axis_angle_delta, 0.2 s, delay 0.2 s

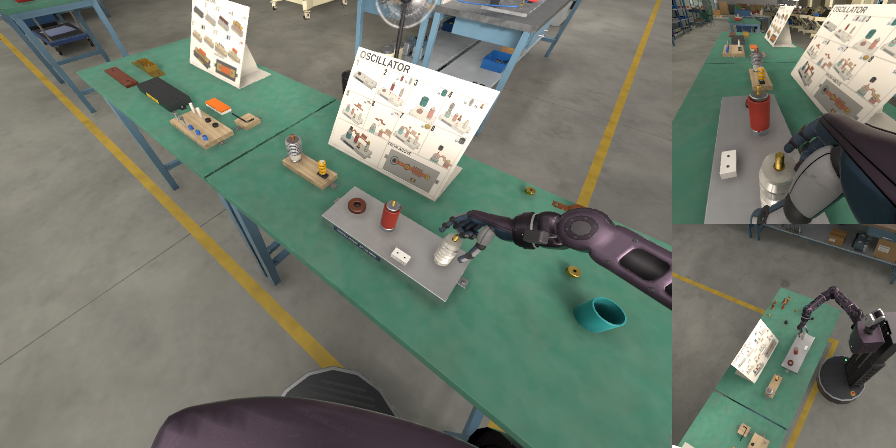R 447 -178 946, -26 53 -81, 90 44 0, 44, tips 13 1 104, 12 78 105, 5 37 63, -8 34 55, -18 33 49. Base. Head 11 54. Camera 123 10 1398, 58 11 -81, 19 -98 0

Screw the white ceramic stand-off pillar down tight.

position: 0.0 0.1 0.2; rotation: -0.47 -0.30 0.83 17.4; gripper: 4.4; thumb: 0.0 -0.1 0.0; index: 0.0 0.0 0.0; middle: 0.0 0.0 0.0; ring: 0.0 0.0 0.0; little: 0.1 0.0 0.1
base: 0.0 0.0 0.0
